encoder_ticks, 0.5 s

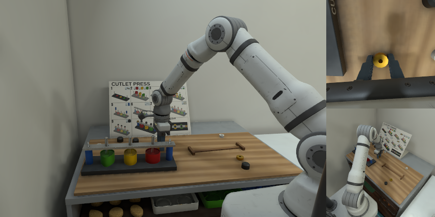R joints -27 45 92 0 43 -65, 582 271 26, 0 0 -100, 100 4 0, 29. Torso joints 511. Base. Camera -292 488 469, 93 -24 -29, -24 -97 3
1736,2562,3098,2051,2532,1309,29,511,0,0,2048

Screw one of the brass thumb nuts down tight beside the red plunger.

1736,2536,3106,2051,2550,1287,18,511,0,0,2048
